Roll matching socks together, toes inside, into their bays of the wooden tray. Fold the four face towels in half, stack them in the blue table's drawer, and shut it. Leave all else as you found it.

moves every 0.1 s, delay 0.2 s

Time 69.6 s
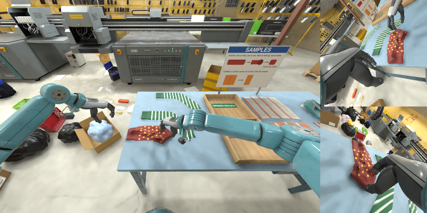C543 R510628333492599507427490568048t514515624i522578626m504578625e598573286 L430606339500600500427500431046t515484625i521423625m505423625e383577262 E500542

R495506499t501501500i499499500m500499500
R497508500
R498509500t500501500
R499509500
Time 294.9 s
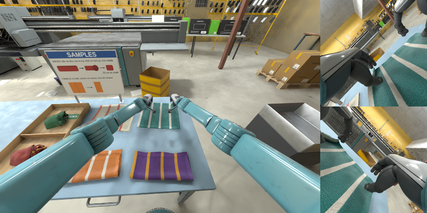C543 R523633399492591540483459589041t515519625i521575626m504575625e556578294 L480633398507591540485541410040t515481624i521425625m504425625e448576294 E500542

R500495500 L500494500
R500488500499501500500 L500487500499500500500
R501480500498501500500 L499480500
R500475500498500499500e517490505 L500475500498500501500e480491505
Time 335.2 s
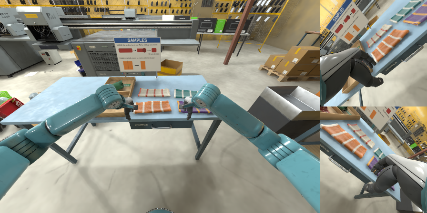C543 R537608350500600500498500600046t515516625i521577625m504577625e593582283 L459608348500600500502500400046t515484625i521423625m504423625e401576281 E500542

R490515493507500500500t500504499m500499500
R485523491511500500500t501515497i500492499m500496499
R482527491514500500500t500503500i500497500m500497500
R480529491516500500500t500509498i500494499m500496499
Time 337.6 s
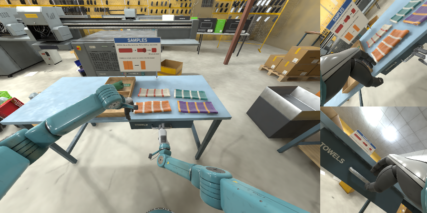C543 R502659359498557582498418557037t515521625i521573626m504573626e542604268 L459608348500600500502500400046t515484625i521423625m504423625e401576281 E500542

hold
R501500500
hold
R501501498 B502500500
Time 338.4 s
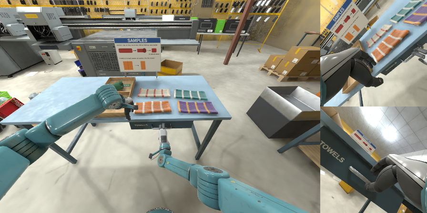C543 R502660358498557582499418557037t515521625i521573626m504573626e544605269 L459608348500600500502500400046t515484625i521423625m504423625e401576282 E500542

R500500487 B512500500
R500500489 B511500500
R500500491 B509500500
R501500494 B506500500
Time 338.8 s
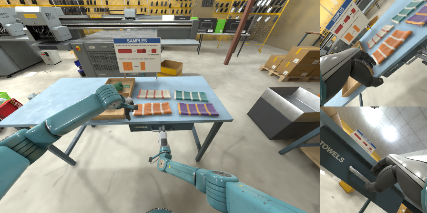C543 R502660353498557582498418557037t515521625i521573626m504573626e549607266 L459608348500600500502500400046t515484625i521423625m504423625e401576281 E500542

hold
hold
hold
R500499500
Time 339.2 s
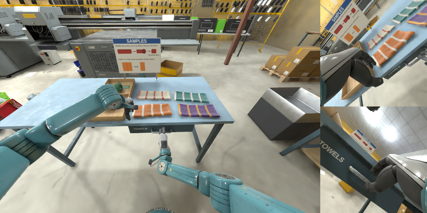C543 R502660351498557582499418557037t515521625i521573626m504573626e552608265 L459608348500600500502500400046t515484625i521423625m504423625e401576281 E500542

Re505504501 L500499500
Re509508501 L500499500e499504503
Re512511502 Le499506504
R500499500e514514503 Le499508505
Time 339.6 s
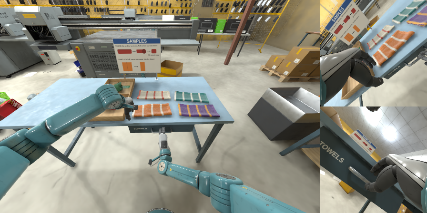C543 R502659350498557582498418557037t515521625i521573626m504573626e554609265 L459607348500600500502500400046t515484625i521423625m504423625e401576282 E500542

Re516517503 L500499500e499510507
Re516519504 Le499511508
Re516520504 Le499512509
Re515521505 Le500513510
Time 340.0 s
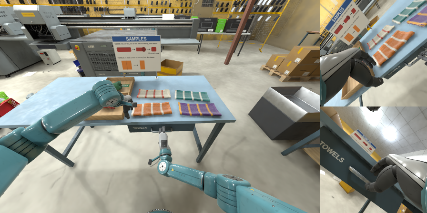C543 R502653348498557582499418557037t515521625i521573626m504573626e560610264 L459601346500600500502500400046t515484625i521423625m504423625e400574282 E500542

Re514522505 Le500513511
Re513522505 Le500513511
Re512522505 Le501513511
Re510521505 Le501513511
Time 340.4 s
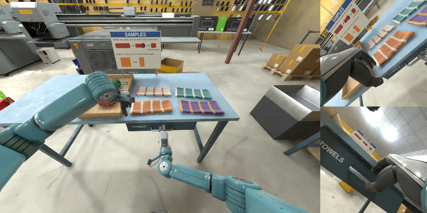C543 R502645345498558582499418558037t515521625i521573626m504573626e565610263 L459593343500600500502500400046t515484625i521423625m504423625e400571282 E500542

Re509520505 Le501512511
Re507519504 Le501511510
R500501500e506516504 L500500500e501510509
Re504513504 Le501508508
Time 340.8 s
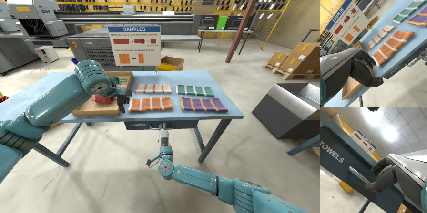C543 R503636341498557582498418557037t515521625i521573626m504573626e570610261 L459584339500600500502500400046t515484625i521423625m504423625e401567283 E500542

Re503511503 L500501500e501506506
L500501500e501504504
R500501500 Le500503502
hold
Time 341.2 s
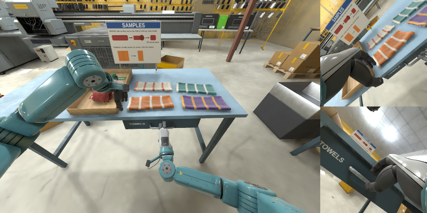C543 R503630338498557582498418557037t515521625i521573626m504573626e572610259 L459578336500600500502500400046t515484625i521423625m504423625e401565284 E500542

hold
hold
R500502502
R500504504
R500506507
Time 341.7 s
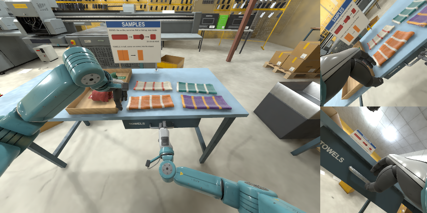C543 R503629338498557582498418557037t515521625i521573626m504573626e572610259 L459577335500600500502500400046t515484625i521423625m504423625e401564284 E500542

R500507509
R500507509
R500507509
R499506508
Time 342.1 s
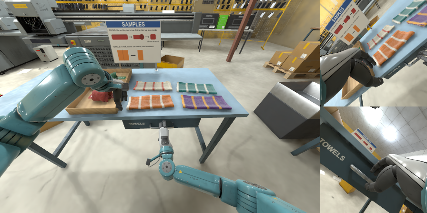C543 R503631341498557582499418557037t515521625i521573626m504573626e571609260 L459577335500600500502500400046t515484625i521423625m504423625e401564284 E500542

R499506507
R500505506
R500503504
R500501502
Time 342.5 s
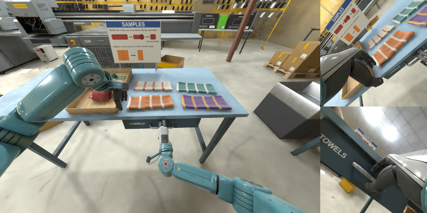C543 R502634344498557582498418557037t515521625i521573626m504573626e569609261 L459577335500600500502500400046t515484625i521423625m504423625e401564284 E500542

hold
hold
Rt500504500i500496500m500496500
Rt500506500i500494500m500494500
Ri500494500
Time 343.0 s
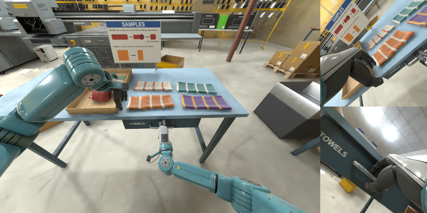C543 R502634345498557582499418557037t515521625i521573626m504573626e568609262 L459577335500600500502500400046t515484625i521423625m504423625e401564284 E500542

Rt500505500i500494500m500494500
Rt500505500i500494500m500494500
Rt500505500i500494500m500494500
Rt500505500i500494500m500494500
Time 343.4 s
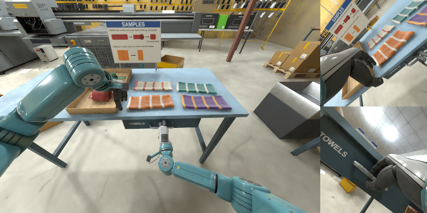C543 R502634345498557582499418557025t515526625i521567626m504567626e568609262 L459577335500600500502500400046t515484625i521423625m504423625e401564284 E500542

Rt500505500i500494500m500494500
Rt500505500i500494500m500494500
Rt500505500i500493500m500494500
Rt500505500i500493500
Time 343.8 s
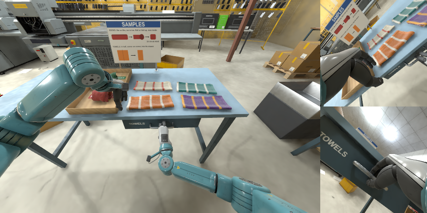C543 R502634345498557582498418557010t515533625i521559626m504559626e568609262 L459577335500600500502500400046t515484625i521423625m504423625e401564284 E500542

Rt500505500i500499499m500499499
Rt500506498i499492497m500496498
Rt502519492i498484493m500491496
Rt504530485i498476489m500487494
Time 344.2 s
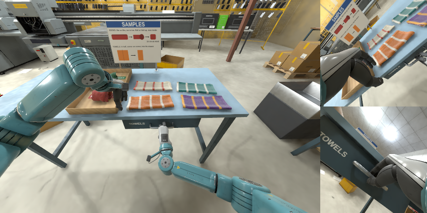C543 R502634345498557582499418557004t515537625i522556627m504556626e568609262 L459577335500600500502500400046t515484625i521423625m504423625e401564284 E500542

Rt504533483i498474487m501486493
Ri498474487
hold
hold
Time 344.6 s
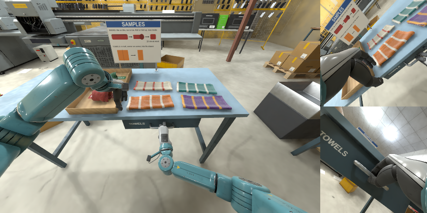C543 R502635346498557582498418557000t515541623i520554626m504552625e568609262 L459577335500600500502500400046t515484625i521423625m504423625e401564283 E500542

hold
R499498495500500500500
R499498491
R499498486
R499498482
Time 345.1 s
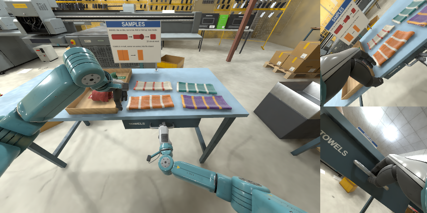C543 R503635345498558582499418558000t516541623i522553626m506552625e568609261 L459577335500600500502500400046t515484625i521423625m504423625e401564283 E500542

R499498480
R499498479
R499498479
R499498479
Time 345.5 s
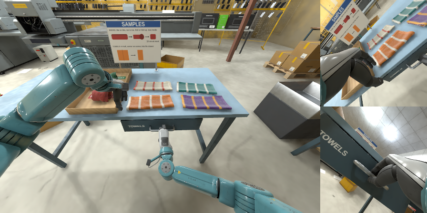C543 R503635339498558582499418558000t516541623i522553626m506552625e570610258 L459577335500600500502500400046t515484625i521423625m504423625e401564283 E500542

R499498479
R499498479
R499498479
R498498479
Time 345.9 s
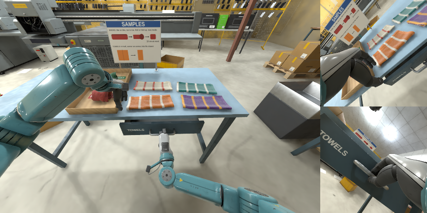C543 R503635333498558582499418558000t516541623i522553626m506552625e572611255 L459577335500600500502500400046t515484625i521423625m504423625e401564283 E500542

R498498479
R498498478
R498498478
R498498479
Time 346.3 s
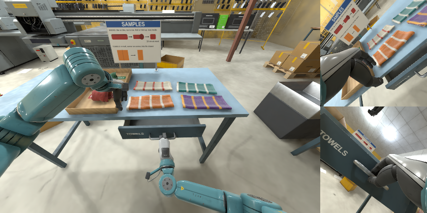C543 R503635326498558582499418558000t516541623i522553626m506552625e573613251 L459577335500600500502500400046t515484625i521423625m504423625e401564283 E500542

R498498479
R498498479
R498498478
R498498478
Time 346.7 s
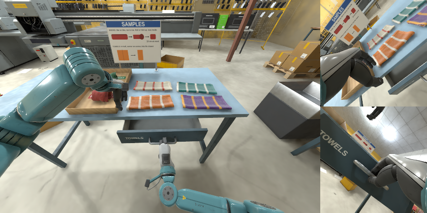C543 R503635320498558582499418558000t516541623i521553626m506552625e574614248 L459577335500600500502500400046t515484625i521423625m504423625e401564283 E500542

R498498478
R497498478
R497498479
R497498480
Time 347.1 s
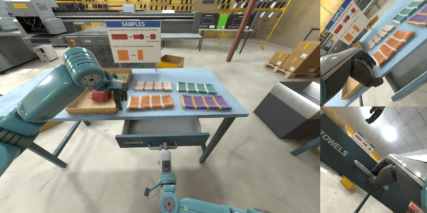C543 R504635312498558582499418558000t515541623i521553626m506552625e576615243 L459577335500600500502500400046t515484625i521423625m504423625e401564283 E500542

R497498483
R497498486
R497498489
hold
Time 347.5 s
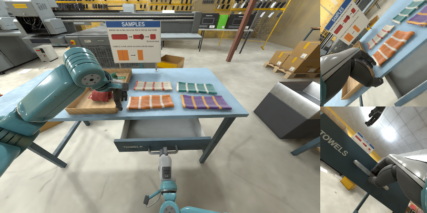C543 R504635307498558582499418558000t515541623i521553626m506552625e576616240 L459577335500600500502500400046t515484625i521423625m504423625e401564283 E500542

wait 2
R497498493
R497498491
R497498489
R497498488
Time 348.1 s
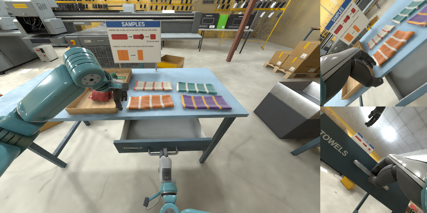C543 R504635306498558582499418558000t515541623i521553626m506552625e576616239 L459577335500600500502500400046t515484625i521423625m504423625e401564283 E500542

R497498488
R498498489
R498498489
R498498489
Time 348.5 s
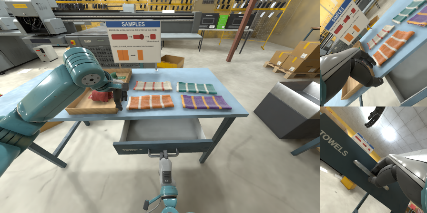C543 R504635304498558582499418558000t515541623i521553626m506552625e577616238 L459577335500600500502500400046t515484625i521423625m504423625e401564283 E500542

R498498488
R498498488
R498498489
R498498489
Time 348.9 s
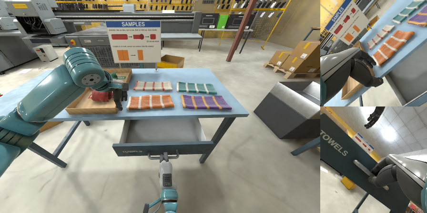C543 R504635301498558582499418558000t515541623i521553626m506552625e577616236 L459577335500600500502500400046t515484625i521423625m504423625e401564283 E500542

R498498489
R498498488
R498498488
R498498489
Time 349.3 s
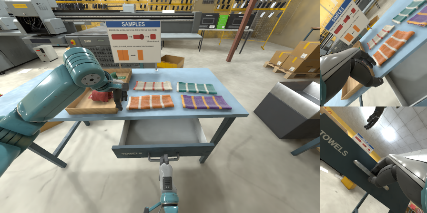C543 R504635299498558582499418558000t515541623i521553626m506552625e577616235 L459577335500600500502500400046t515484625i521423625m504423625e401564283 E500542

R498498489
R498498489
R498498489
R498498489
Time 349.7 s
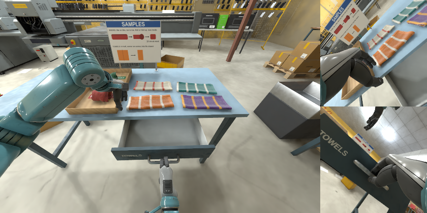C543 R504635296498558582499418558000t515541623i521553626m506552625e578617234 L459577335500600500502500400046t515484625i521423625m504423625e401564283 E500542

R498498488
R498498488
R498498489
R498498489
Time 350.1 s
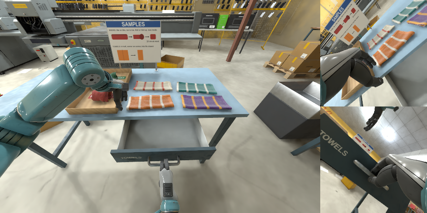C543 R504635293498558582499418558000t515541623i521553626m506552625e578617232 L459577335500600500502500400046t515484625i521423625m504423625e401564283 E500542

R499498489
R499498488
R499498489
R499498489
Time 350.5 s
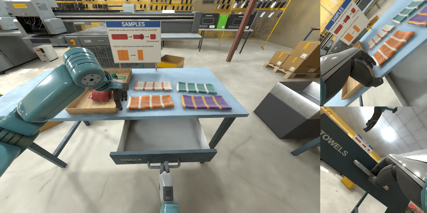C543 R505635291498558582499418558000t515541623i521553626m506552625e578617231 L459577335500600500502500400046t515484625i521423625m504423625e401564283 E500542

R499498489
R499498489
R499498490
hold
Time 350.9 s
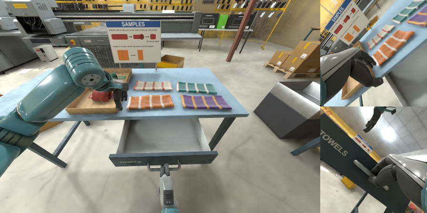C543 R505635289498558582499418558000t515541623i521553626m506552625e579617229 L459577335500600500502500400046t515484625i521423625m504423625e401564283 E500542

hold
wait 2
B498500500
B495500500
B492500500
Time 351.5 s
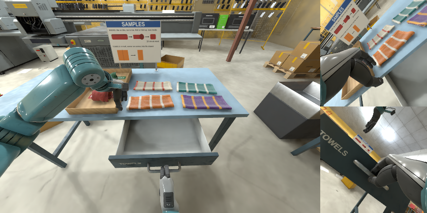C543 R505635288498558582499418558000t515541623i521553626m506552625e579617229 L459577335500600500502500400046t515484625i521423625m504423625e401564283 E500542

B490499500
R498498494 B488499500
B486500500
B486500500
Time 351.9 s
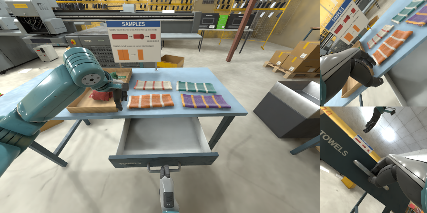C543 R505635288498558582499418558000t515541623i521553626m506552625e579617229 L459577335500600500502500400046t515484625i521423625m504423625e401564283 E500542

B488500500
B489499500
B491499500
B494500500
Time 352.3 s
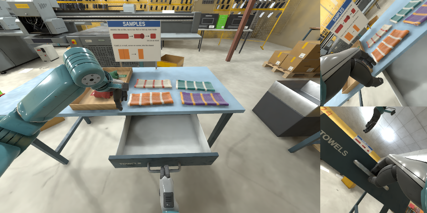C543 R505635288498558582499418558000t515541623i521553626m506552625e579617228 L459577335500600500502500400046t515484625i521423625m504423625e401564283 E500542

hold
hold
hold
hold
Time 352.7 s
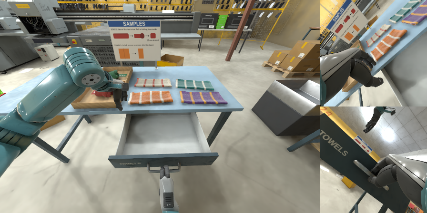C543 R505635288498558582499418558000t515541623i521553626m506552625e579617229 L459577335500600500502500400046t515484625i521423625m504423625e401564284 E500542

R500500499500500500500
hold
hold
hold
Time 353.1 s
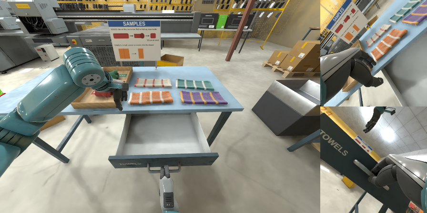C543 R505635288498558582499418558000t515542623i521552625m506550624e579617229 L459577335500600500502500400046t515484625i521423625m504423625e401564284 E500542

hold
R500500500
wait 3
R500500500
hold
hold
Rt504528485i498477488
Rt502520490i498484493m499494497
Rt500505497i500496498m499499499
Rt500498499i501502500m500501500
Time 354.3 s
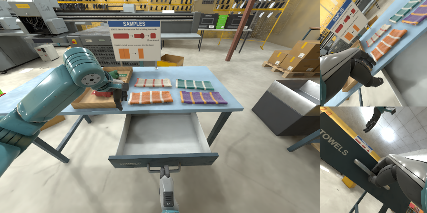C543 R505636288498558582499418558000t515543623i521551625m506549624e578617229 L459577335500600500502500400046t515484625i521423625m504423625e401564284 E500542

Rt500497500i500503500m500502500
Ri500503500m501502500
Rt500497500i500503500m500503500
Rt500493500i499507500m501509500
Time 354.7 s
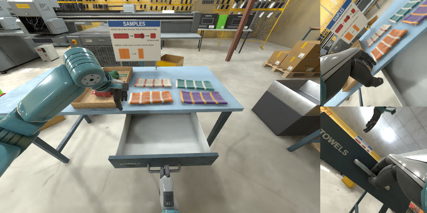C543 R505636288498558582499418558000t515540622i522554625m505550624e578617229 L459577335500600500502500400046t515484625i521423625m504423625e401564284 E500542

Rt500487502i499512501m500517501
Rt500482502i499516500m500519501
Rt500487502m499514501
hold
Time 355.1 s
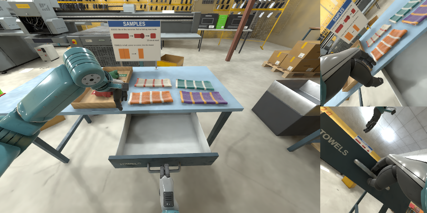C543 R505636288498558582499418558017t515531623i521563626m506563624e578617229 L459577335500600500502500400046t515484625i521423625m504423625e401564284 E500542

Ri500503500
Rt500499500m499501500
hold
hold
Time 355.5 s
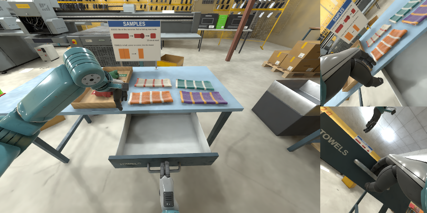C543 R505636288498558582499418558037t515521624i521573625m504573625e578617229 L459577335500600500502500400046t515484625i521423625m504423625e401564284 E500542

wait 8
R500501500 L500501500
Re499495499 Le499498497
Re498491499 L500501500e499495494
Re497488498 Le499493493
Re496486498 Le499492492
R500501500e495484498 Le499491490
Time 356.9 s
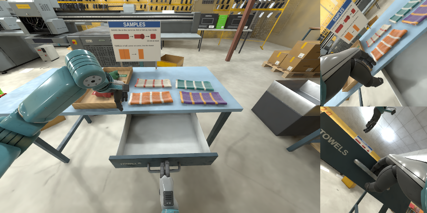C543 R505638290498557582499418557037t515521624i521573625m504573625e578616230 L459580337500600500502500400046t515484625i521423625m504423625e401565283 E500542

Re494482498 Le499489489
Re494481497 Le499488489
Re493480497 Le499488489
Re492480497 Le500487489
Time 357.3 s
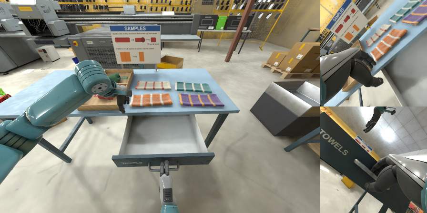C543 R505645293498557582499418557037t515521624i521573625m504573625e576617232 L459586340500600500502500400046t515484625i521423625m504423625e401568283 E500542

Re491480497 Le500487489
Re490480497 Le500487490
Re489480498 Le500487490
Re490481498 Le501487491
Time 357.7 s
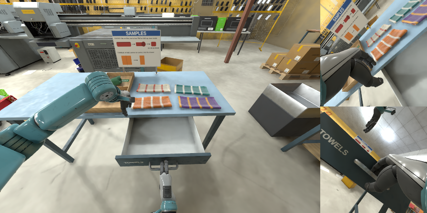C543 R505654296498557582499418557037t515521624i521573625m504573625e573618235 L459596343500600500502500400046t515484625i521423625m504423625e400572282 E500542

Re490484498 L500500500e501489493
R500499500e492486498 Le501491494
Re493489498 L500499500e501492495
Le501494497
